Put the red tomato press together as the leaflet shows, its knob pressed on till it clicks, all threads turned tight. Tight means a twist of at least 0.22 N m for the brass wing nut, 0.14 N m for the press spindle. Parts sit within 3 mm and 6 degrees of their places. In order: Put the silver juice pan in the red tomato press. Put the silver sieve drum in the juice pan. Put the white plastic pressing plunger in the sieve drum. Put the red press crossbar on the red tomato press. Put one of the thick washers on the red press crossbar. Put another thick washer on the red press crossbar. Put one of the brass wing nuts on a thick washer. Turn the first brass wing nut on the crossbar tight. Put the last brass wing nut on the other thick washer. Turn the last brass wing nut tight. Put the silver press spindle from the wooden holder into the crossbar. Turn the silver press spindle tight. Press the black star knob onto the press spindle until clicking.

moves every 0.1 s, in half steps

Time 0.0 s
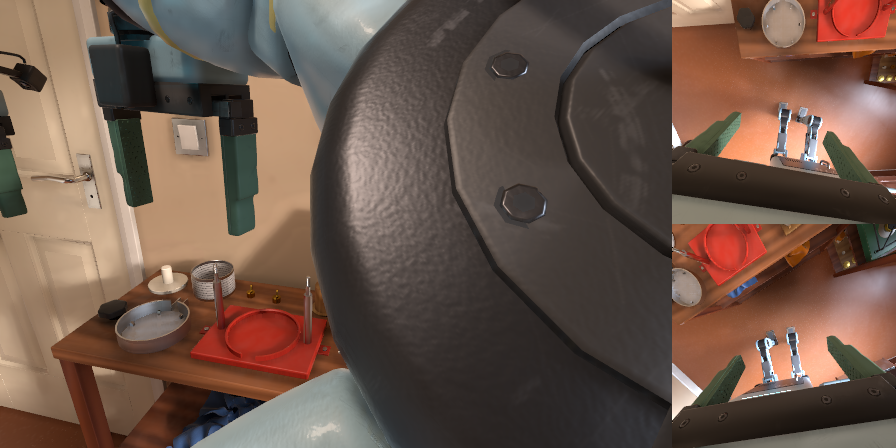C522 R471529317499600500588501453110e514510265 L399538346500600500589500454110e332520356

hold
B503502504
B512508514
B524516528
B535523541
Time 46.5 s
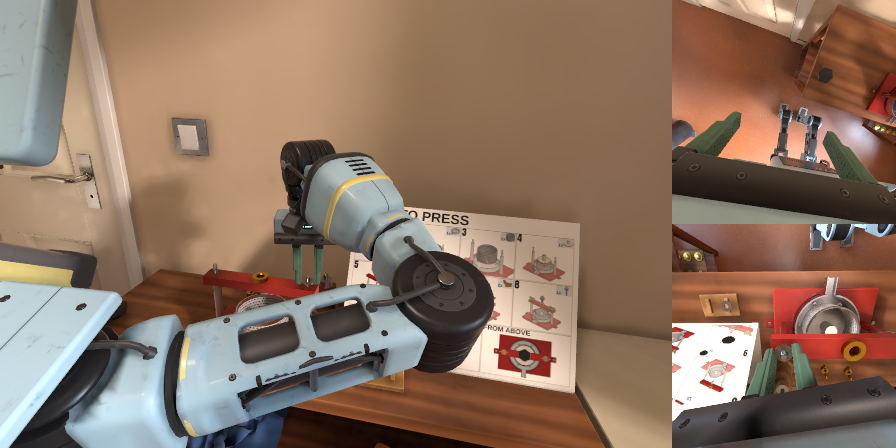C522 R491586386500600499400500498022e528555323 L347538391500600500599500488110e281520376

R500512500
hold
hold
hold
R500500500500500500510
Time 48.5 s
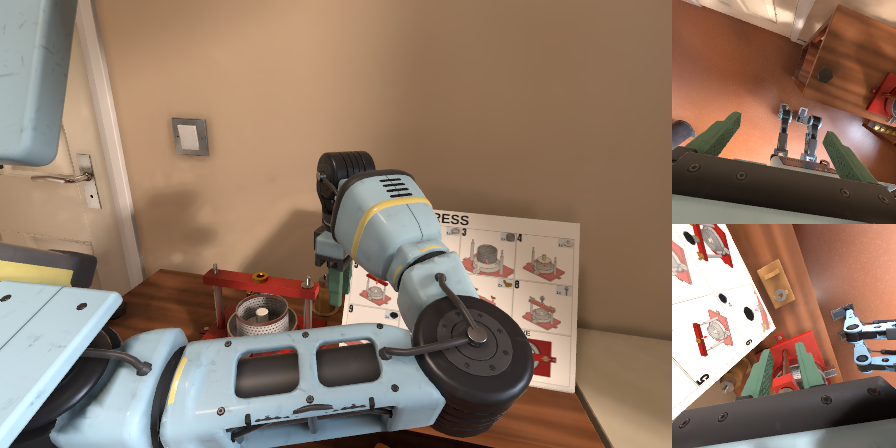C522 R507589376499600500470499405031e531559309 L347538391500600500599500488110e281520376

R534540479500414500500
R531540479500414500500
R531542479500414500500
R530544481500414500500
R527546484500416500500
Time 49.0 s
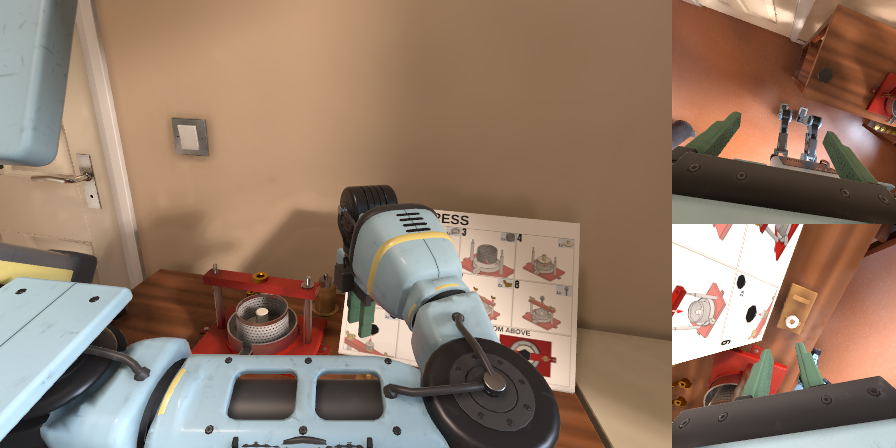C522 R515601371499600499547500412031e531563299 L347538391500600500599500488110e281520376

R524548484500414500500
R522548487500418500500
R515544492500426500500
R510536495500442500500
R503526497500462500500
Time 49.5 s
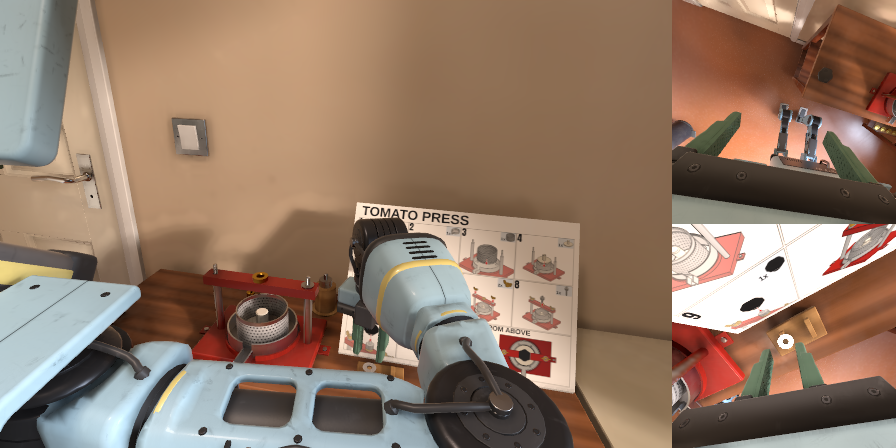C522 R519612368499600499591500459031e531564293 L347538391500600500599500488110e281520376

R501514498500480500500
R500506500500492500500
hold
hold
hold
R503512500
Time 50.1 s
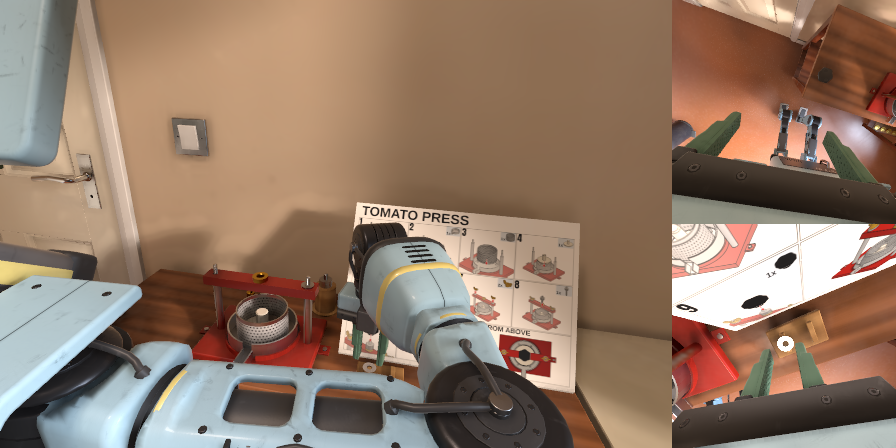C522 R519614368499600499593501464031e531564293 L347538391500600500599500488110e281520376

R506526502501500498500
R504528501
R502522501
R500512500
hold
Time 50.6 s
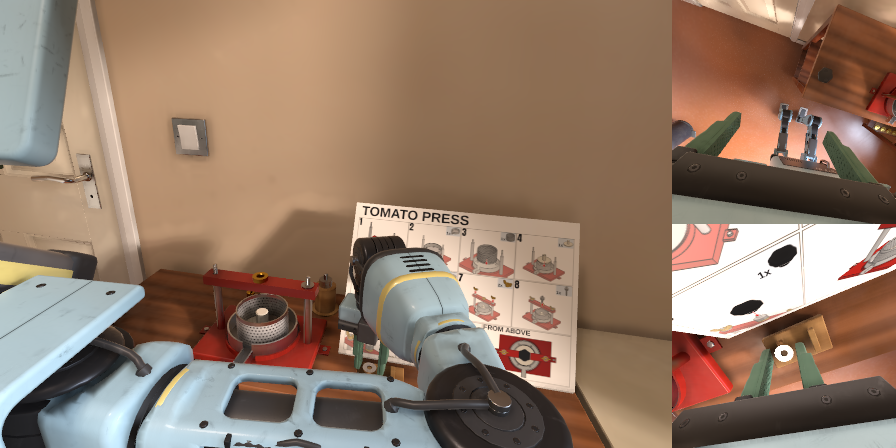C522 R520619369500600499593500464031e531564293 L347538391500600500599500488110e281520376

R500500500
hold
R500500500500500500469
hold
hold
hold
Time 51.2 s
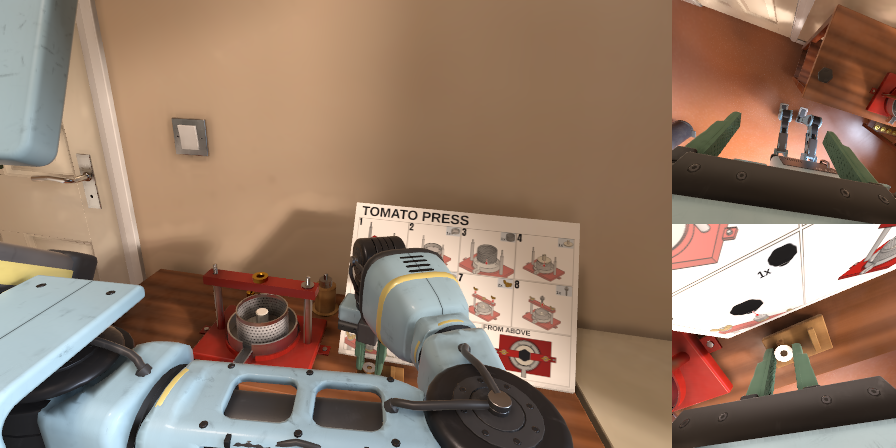C522 R520619368500600499593500464023e531564293 L347538391500600500599500488110e281520376

R500496500
R500480500
R500460500
R496434502
R489412504
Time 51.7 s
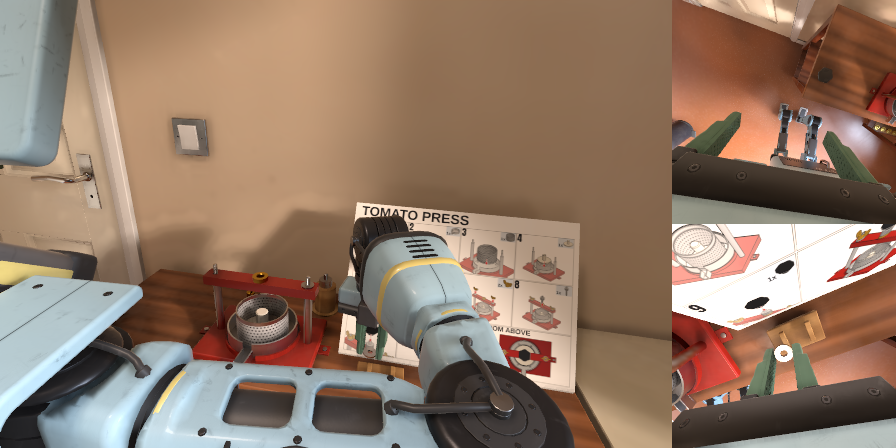C522 R519608369500600500593500464023e531564293 L347538391500600500599500488110e281520376

R478404507
R465408512
R450416517
R438426523
R425440528
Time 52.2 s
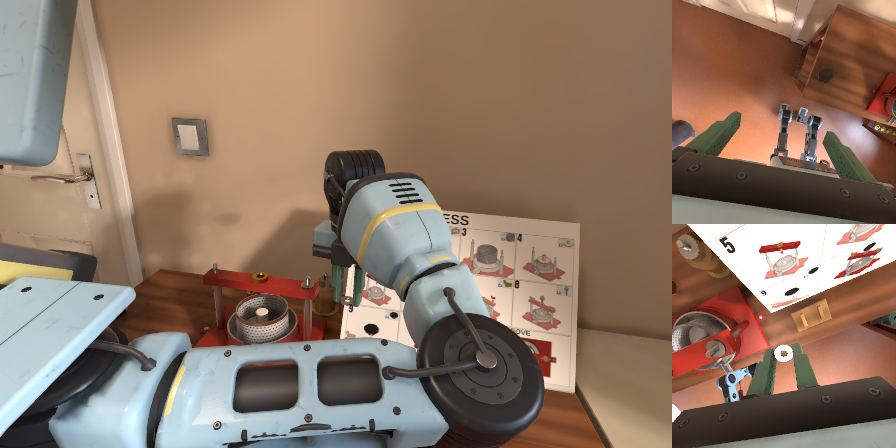C522 R507585374500600500593500464023e531561305 L347538391500600500599500488110e281520376

R418450530e492476573 Le500500500
R411462531
R407468533
R406478535
R406484535e472466574
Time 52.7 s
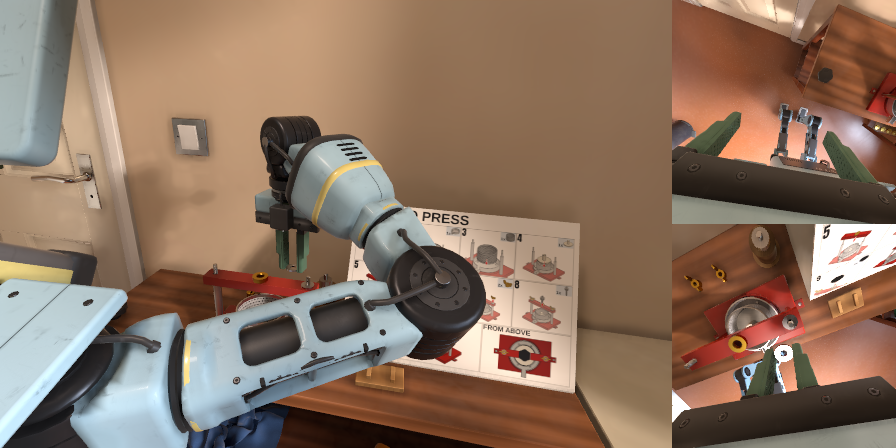C522 R482576383500600499593500464023e527555327 L347538391500600500599500488110e281520376

R404486533e469456566
R404486533
R403488535e455458570
R405490536e451456566
R414492531
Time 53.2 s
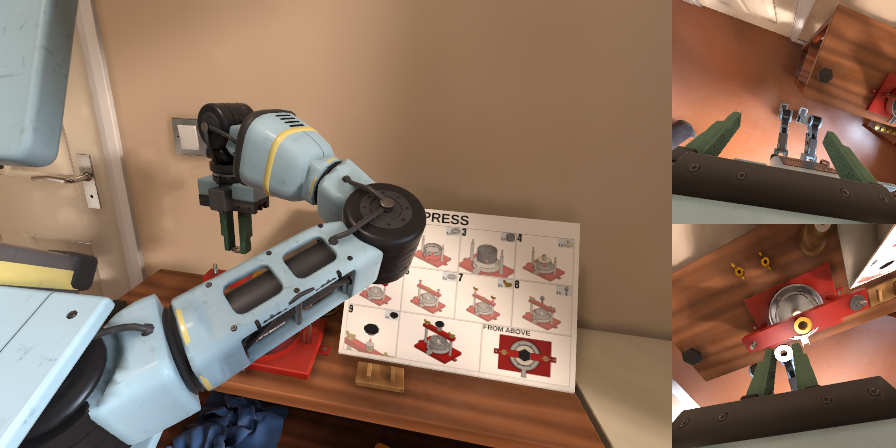C522 R457573392500600499593500464023e516543346 L347538391500600500599500488110e281520376

R427498526
R446504519502500501500
R465506512
R485504505
hold
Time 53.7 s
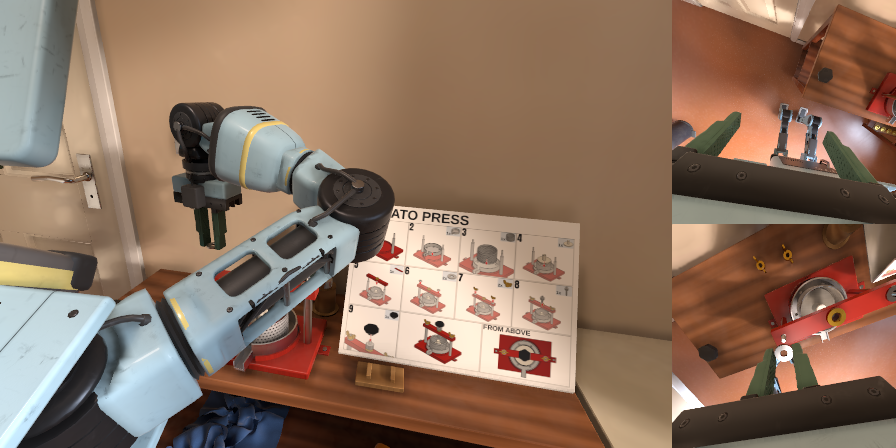C522 R446574395499600500593500464023e508541355 L347538391500600500599500488110e281520376

hold
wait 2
R500516500
R499530502
R499538502
R500536500
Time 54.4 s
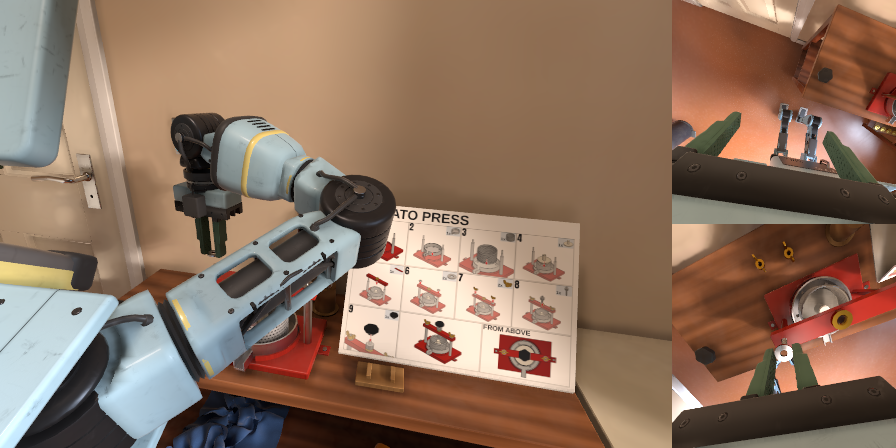C522 R446579396500600500593500464023e509543356 L347538391500600500599500488110e281520376

R500528500
R500520500
R500522500
R500526500e505506497
R500522500
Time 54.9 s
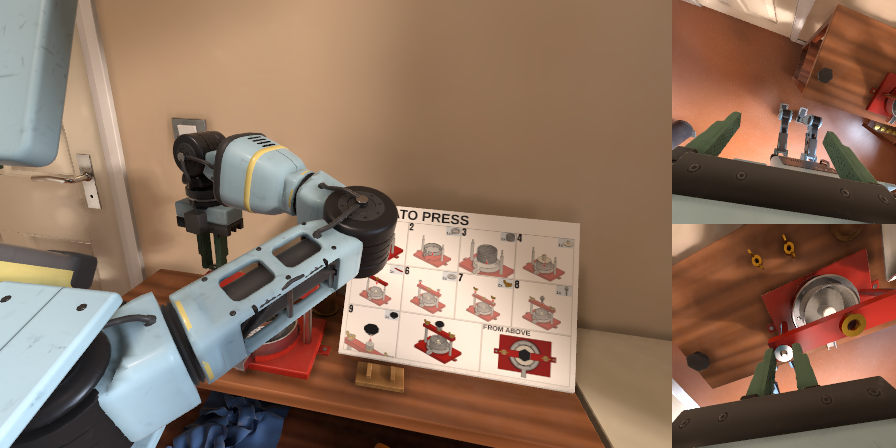C522 R446586395500600499593500464023e510546355 L347538391500600500599500488110e281520376

R502516501
hold
hold
hold
R500502500500500500510
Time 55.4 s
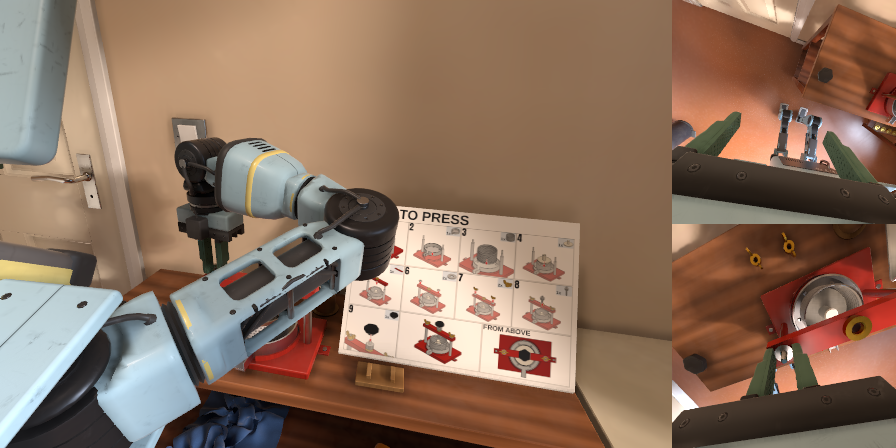C522 R446588396500600499593500464023e510547355 L347538391500600500599500488110e281520376

R500502500500500500508
hold
hold
R500490500
R500470500
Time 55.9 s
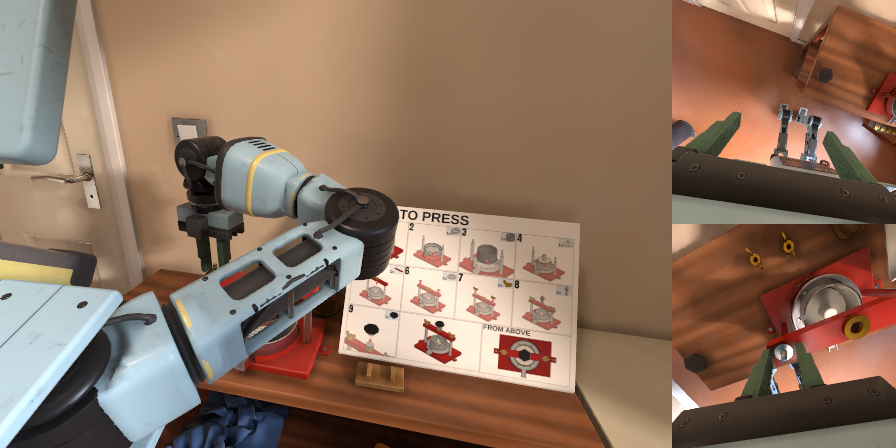C522 R446587395499600499593500464031e510547355 L347538391500600500599500488110e281520376

R501456508500498500500
R505454525500494500500
R507482546500490500500
R511530566500488500500
R513566573500486500505e483526525
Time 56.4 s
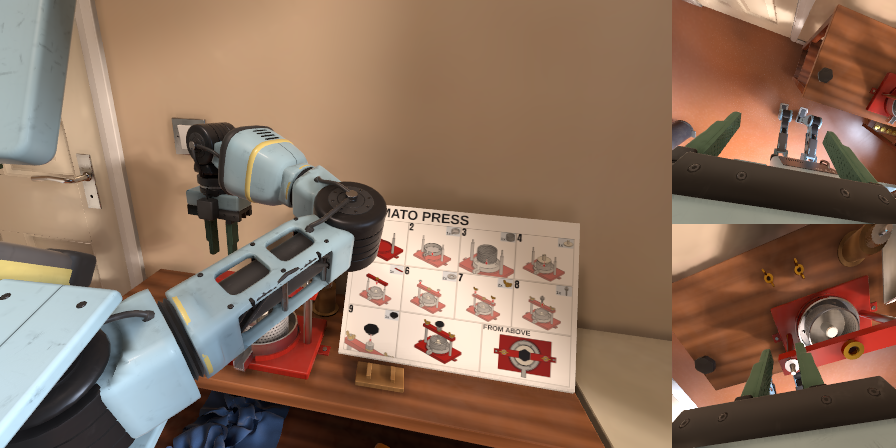C522 R448585407499600499596500471031e507546359 L347538391500600500599500488110e281520376

R513576573500484500500
R513576570502484501504
R510580570502484501500
R511578566502484501500
R510574559500484500500
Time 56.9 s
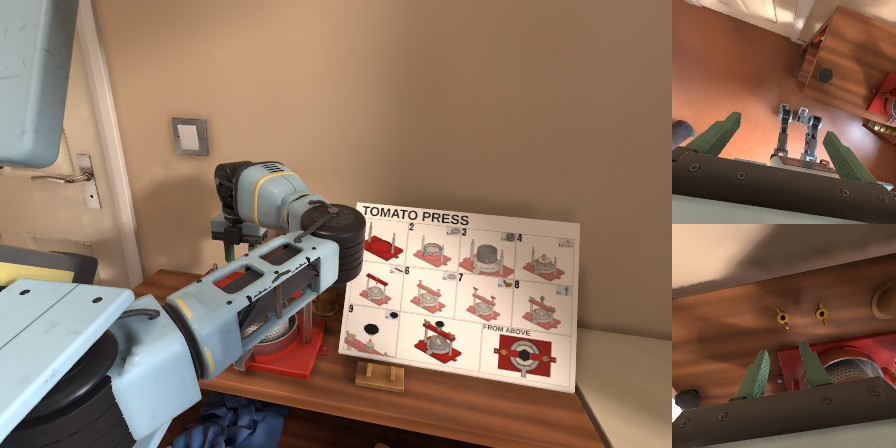C522 R452606425499600498599501486040e501556366 L347538391500600500599500488110e282521376

R507560543502488501500
R503544527503492500500
R504526514
hold
hold
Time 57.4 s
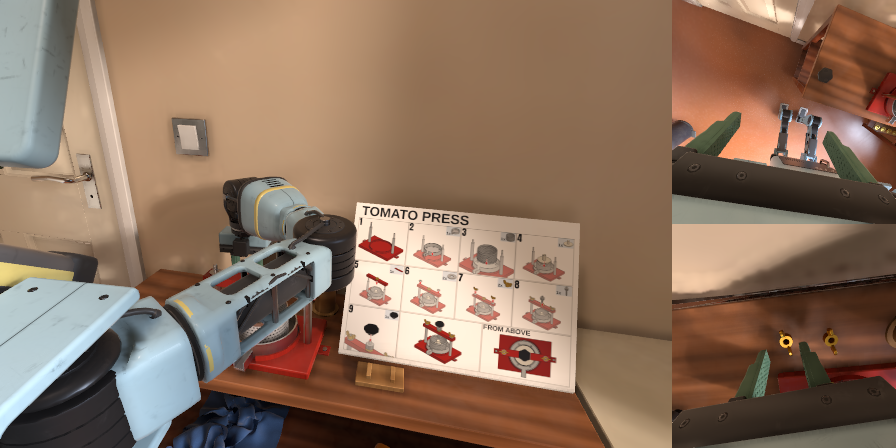C522 R453614430499600499600501491040e499561369 L347538391500600500599500488110e282521376

hold
hold
R502512501
R504526501500498500500
R504536501
R502538501e500510500
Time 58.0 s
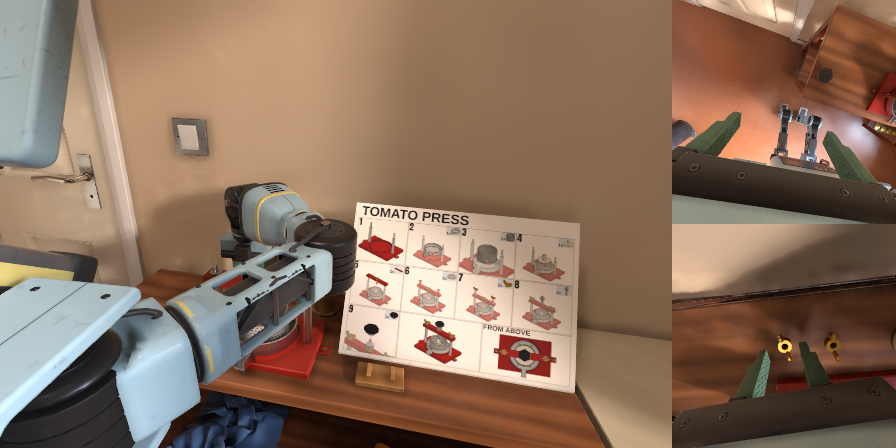C522 R453618430499600499600501492040e499563369 L347538391500600500599500488110e282521376

R500532500
R500522500
hold
R500504500
hold
hold
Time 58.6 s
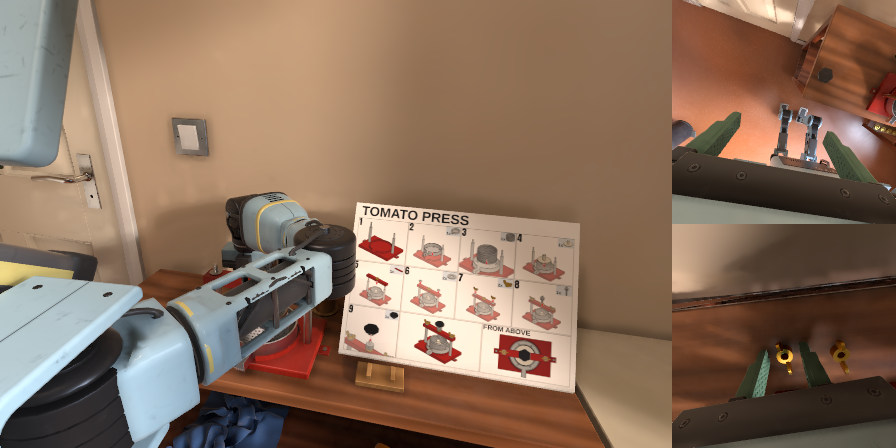C522 R453624430499600499600501492040e499564369 L347538391500600500599500488110e281520376

R500498500500500500460
hold
hold
hold
hold
hold
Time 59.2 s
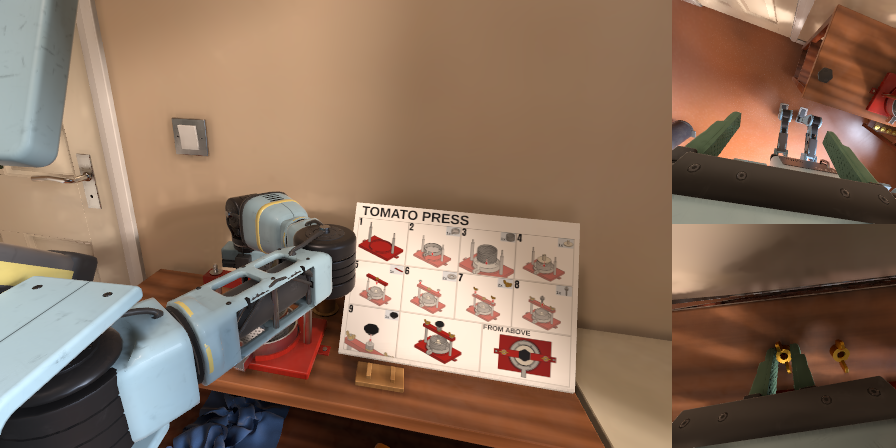C522 R453623430499600499600501492018e499564369 L347538391500600500599500488110e281520376

R500490500
R500470500
R498442490500518500500
R497420473500546500500
R496408456500566500500
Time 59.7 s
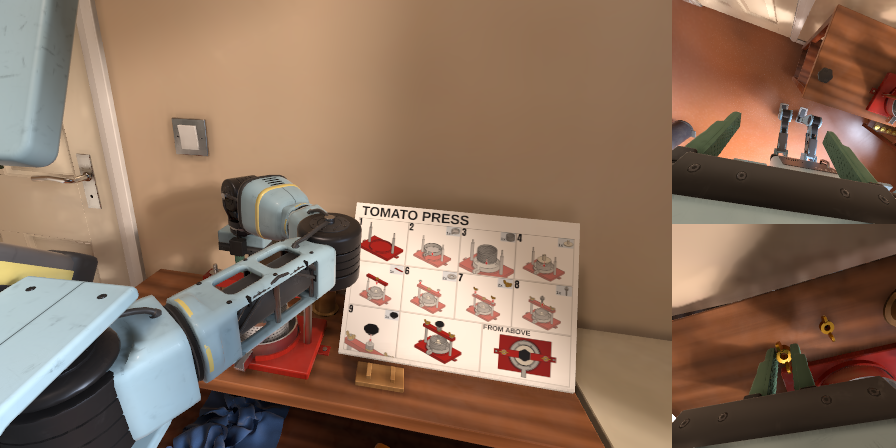C522 R453610427499600500595501470018e500559367 L347538391500600500599500488110e281520376

R495408445498572499500
R495412439498572499500e521452473 Le502500501
R493416438498572499500e518454473
R491416434499574502500e518454470
R491418431499574502500
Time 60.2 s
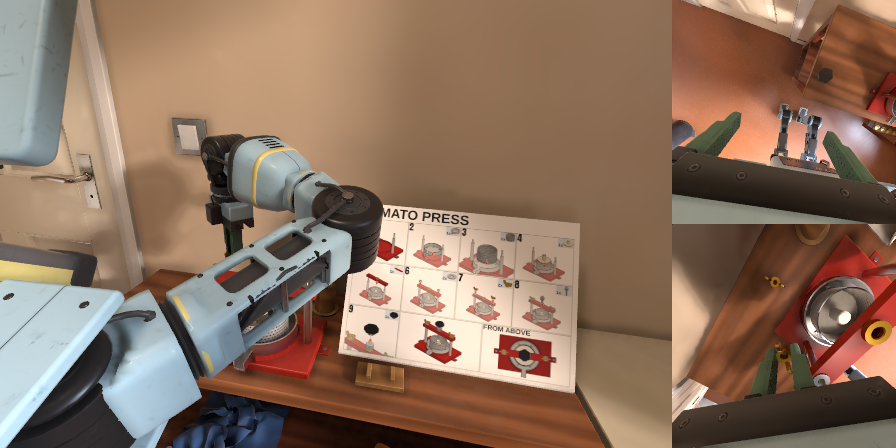C522 R451586410499600500555501416018e506547360 L347538391500600500599500488110e281520376

R493422432499570502500
R493432435498564499500
R494454447498552499500
R495482463499534502500
R499500480499520502500
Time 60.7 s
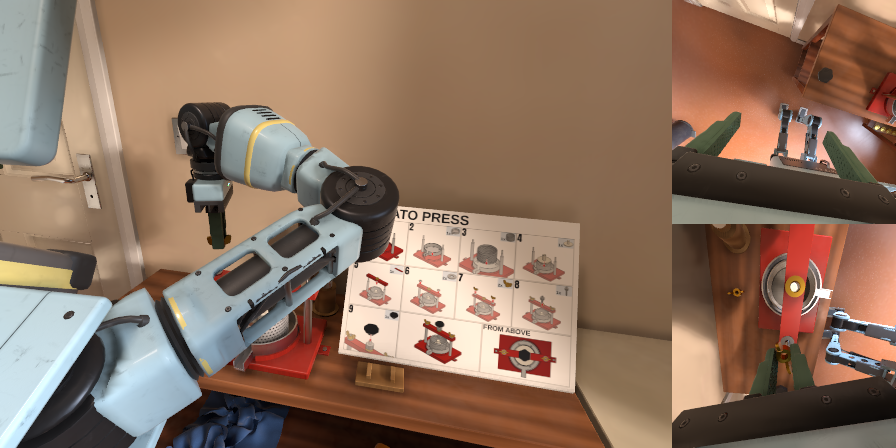C522 R449574396499600500511500401018e509539353 L347538391500600500599500488110e281520376

hold
R498502499
hold
hold
R493512499
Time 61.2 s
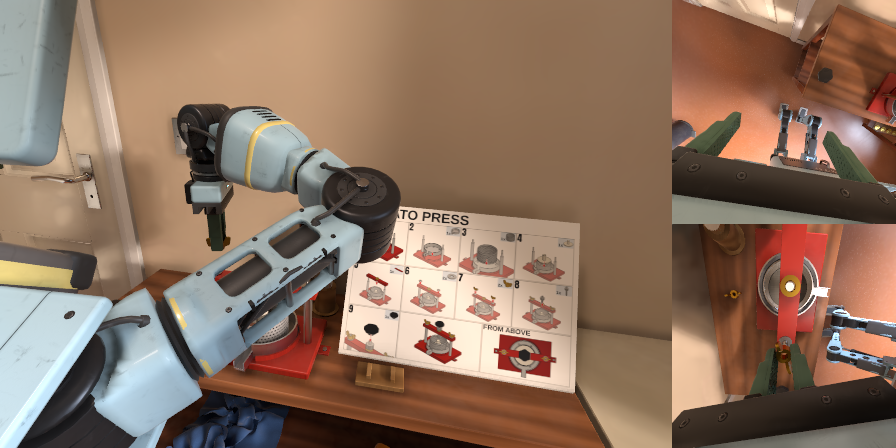C522 R449574396499600500509500400018e510540353 L347538391500600500599500488110e281520376

R487526499498500499500
R486532498e496506507
R489528498e500506503
R494522498e503506500
R497518500
